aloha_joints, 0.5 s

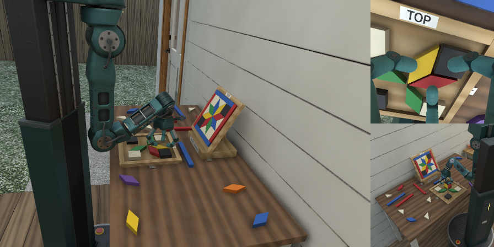R joints -35 -10 133 36 -100 131, 245 194 864, -1 1 -100, 13 -99 -1, 47, tips 0 -32 137, 28 16 137, -27 16 137. Torso joints 688. Base. Camera 420 -783 1431, -7 91 -42, 99 12 9
[-0.604, -0.170, 2.320, 0.632, -1.744, 2.293, 0.32, 0.000, -0.032, 0.137, 0.028, 0.016, 0.137, -0.027, 0.016, 0.137, 0.688, 0.000, 0.000, 0.000]

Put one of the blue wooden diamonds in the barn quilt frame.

[-0.121, -0.038, 2.210, 0.554, -1.698, 2.399, 0.32, 0.000, -0.031, 0.137, 0.028, 0.016, 0.137, -0.027, 0.016, 0.137, 0.688, 0.000, 0.000, 0.000]
